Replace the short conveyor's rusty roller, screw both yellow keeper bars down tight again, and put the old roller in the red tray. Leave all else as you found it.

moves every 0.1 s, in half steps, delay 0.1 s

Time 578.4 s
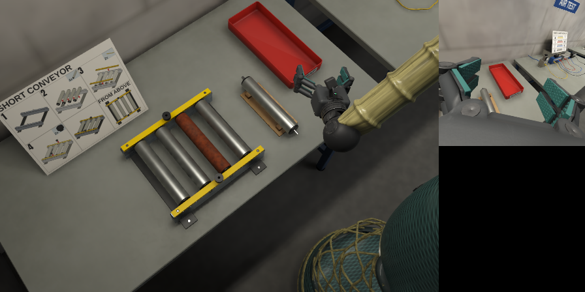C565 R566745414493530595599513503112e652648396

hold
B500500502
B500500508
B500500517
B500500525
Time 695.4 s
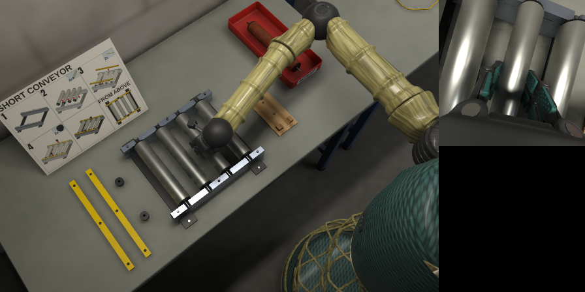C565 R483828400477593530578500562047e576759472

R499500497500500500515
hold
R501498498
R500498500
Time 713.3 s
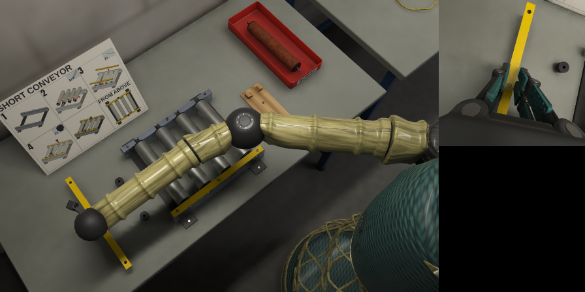C565 R398826336473590533578500562019e515760380

R501498498
hold
R500496500
R500488500
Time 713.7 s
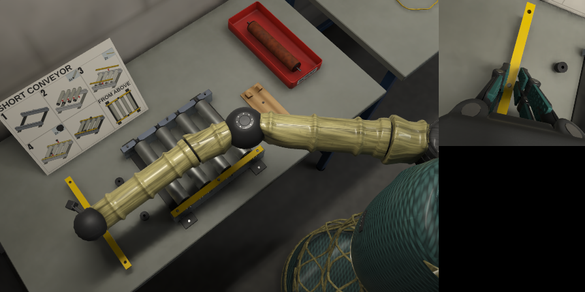C565 R398826335473590533578500562019e515760380

R501476498498498499500
R501456498498488496500
R503438502497478493500
R514428522496466492500
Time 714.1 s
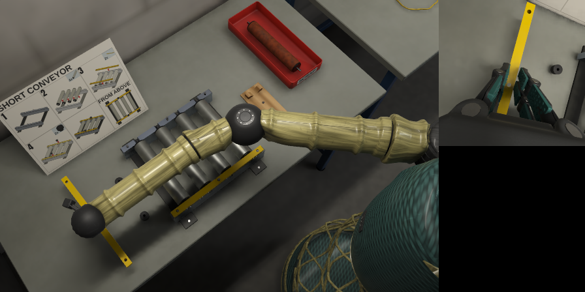C565 R398817336473591530572499569019e515755383

R528432544495456489500
R542454570494454491500
R550478583494458491500
R555492589495460494500
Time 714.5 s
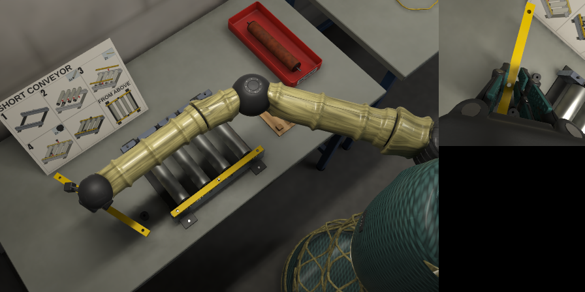C565 R406807349471594518546498589019e522750407

R555496589496460495500e559512623
R557498590496460495500e560520614
R555500589497460498500e563514606
R555502589497460498500
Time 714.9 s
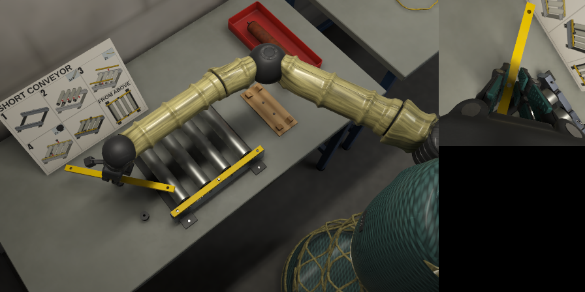C565 R418807368469595506517499599019e535752433

R557502587497460498500
R555498589497462501500
R555500589496462502500
R555500589497460505500e581520580
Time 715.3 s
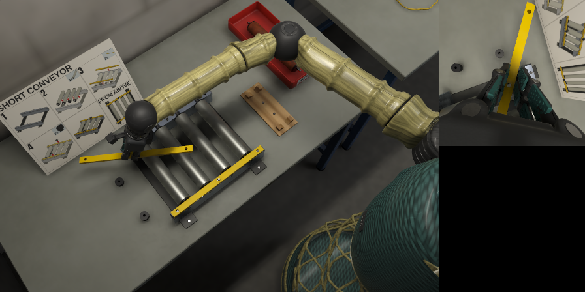C565 R430807387469595494487502599019e551754453

R555498589497460505500e584522572
R557498590497462505500e581518565
R555496589498462506500e586514562
R556504584499462509500
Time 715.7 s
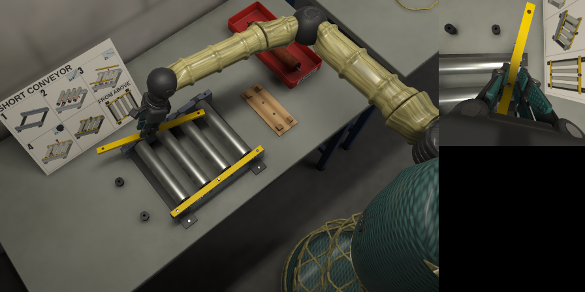C565 R442807406468593483458502591019e570758468

R549502577499464509500
R536516556498472506500
R520528531499480504500
R508532513501490503500
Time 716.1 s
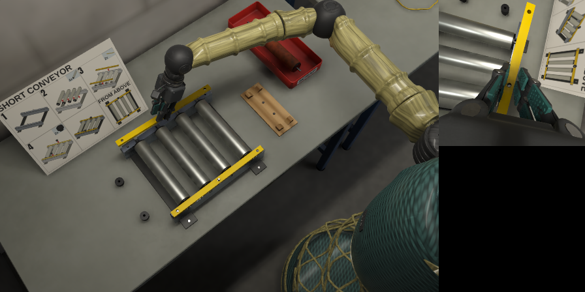C565 R450810419467591474439500579019e582762475

R502524501
R501512498
hold
hold
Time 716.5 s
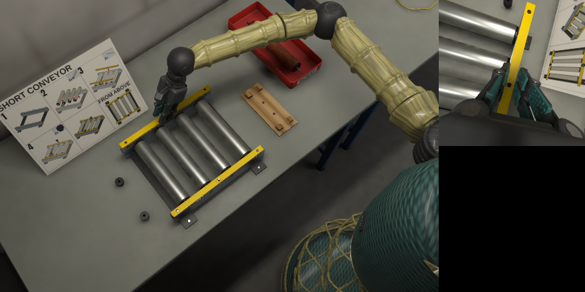C565 R450814420467591474438500578019e583763475

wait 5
R499498497
hold
hold
hold
R501502498
R501506498
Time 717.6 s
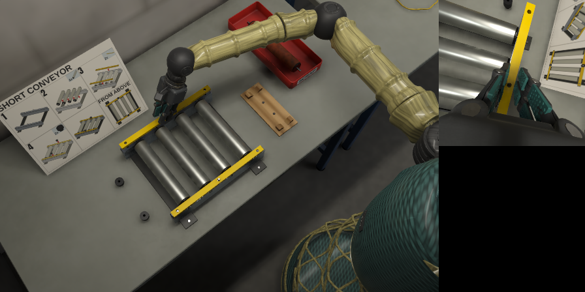C565 R450814419467591474438500578019e583763475

R500510500
R500514500
R501516498
R501514498
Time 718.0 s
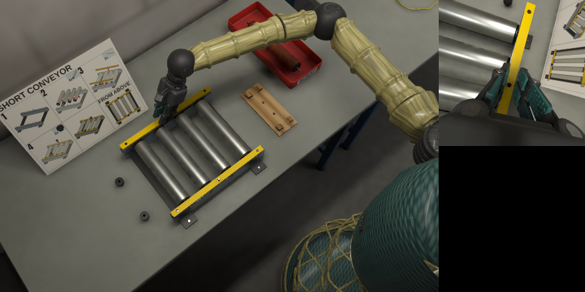C565 R450817419467591474438500578019e583765475

R500512500
R500510500
hold
hold
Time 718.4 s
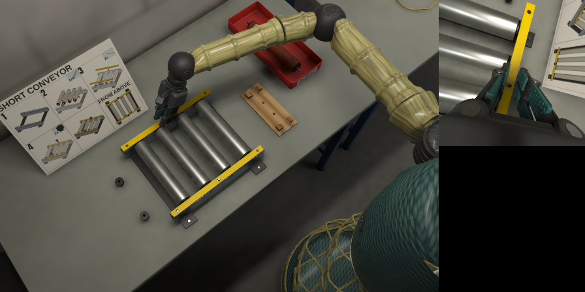C565 R450820419467591474438500578019e583765475

R501502498500500500522
R501500498
hold
hold
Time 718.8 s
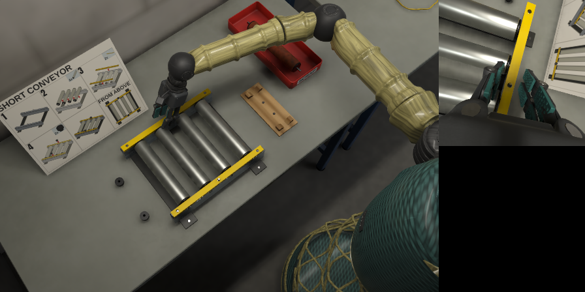C565 R450820419467591474438500578042e583765475

hold
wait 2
R498488499
R498474499502498501504e502494501
R499454497511490505500e497482501
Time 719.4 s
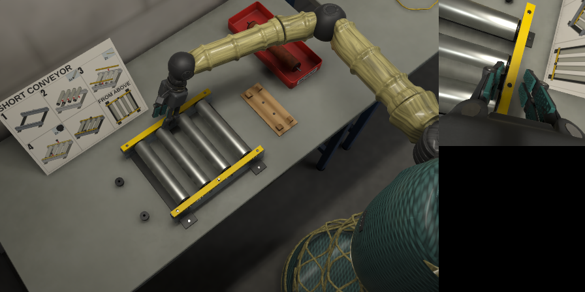C565 R450818419467591474438500578042e583765475

R497442493522480510500e489470498
R478444468536468515500e469462486
R456458441548460516500e436460466
R441474420550456512500e419464452
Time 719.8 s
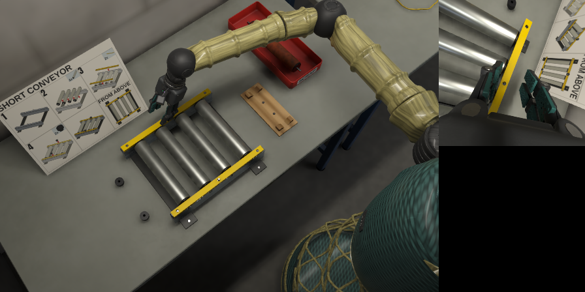C565 R447807415463592485425479563046e576757472

R437488415546458510500
R437494415541458504500
R436498413537458496500
R436500413530458489500e408478415
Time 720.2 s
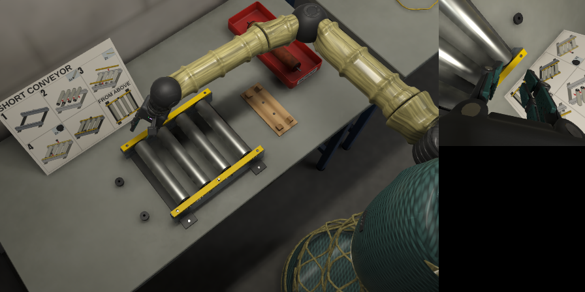C565 R433804397460591503412460525046e556750457

R439504412524454483500e408486408
R441510413517450475500e410492397
R441518416510448471500e412496388
R452552428507444466500e420526390
